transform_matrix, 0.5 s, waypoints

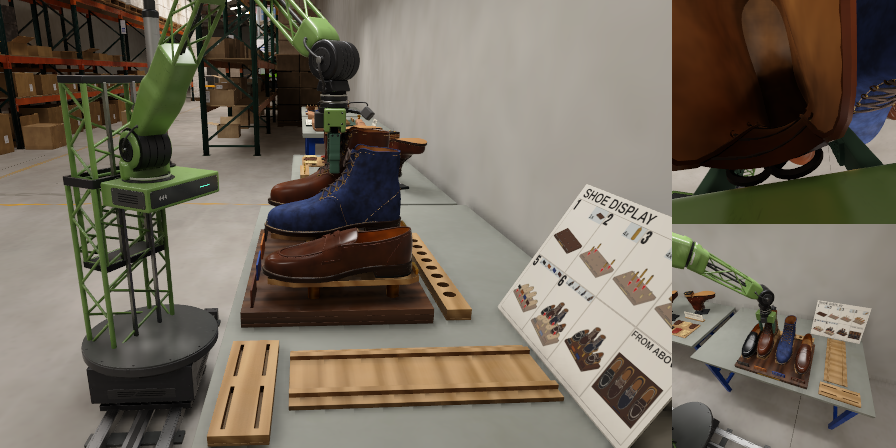R 858 -181 250, 0 0 -100, 50 -87 0, 75. Base. Camera 1380 -1245 467, -42 86 -29, 90 44 1
matrix: 0.866 0.500 0.001 0.858 0.500 -0.866 0.001 -0.181 0.002 0.000 -1.000 0.250; gripper: 0.075
base: 0.000 0.000 0.000

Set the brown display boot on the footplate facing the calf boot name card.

matrix: 0.867 0.499 0.001 0.858 0.499 -0.867 -0.003 -0.180 -0.001 0.003 -1.000 0.245; gripper: 0.066
